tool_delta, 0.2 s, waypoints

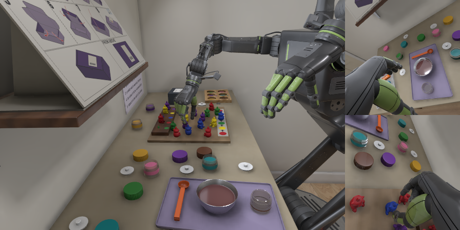R 44 373 888, 1 100 -1, -65 0 -76, 22, tips 15 21 125, 15 73 125, 7 44 74, -10 40 66, -21 39 59. L 248 186 477, 0 100 0, 99 0 15, 96, tips 15 12 123, 21 -106 124, 4 -106 125, -13 -107 122, -28 -104 102. Base. Camera 458, -2 37 93, 100 6 0

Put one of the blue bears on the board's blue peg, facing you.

R498502515500501501496t500506500i500496500m500500500r500500500l500500500 L500499500500500500500 B500500500
